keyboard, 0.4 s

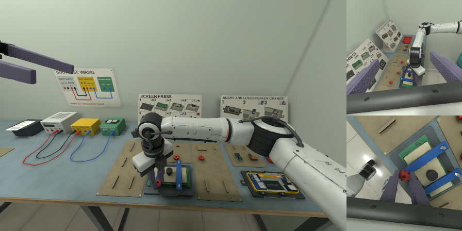R -61 438 270, 0 100 0, 72 0 69, 26. L -267 35 269, 89 38 24, 27 -3 -96, 128. Base. Camera 506, 0 48 88, 100 0 0

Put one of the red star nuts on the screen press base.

R> s1 e46 x5
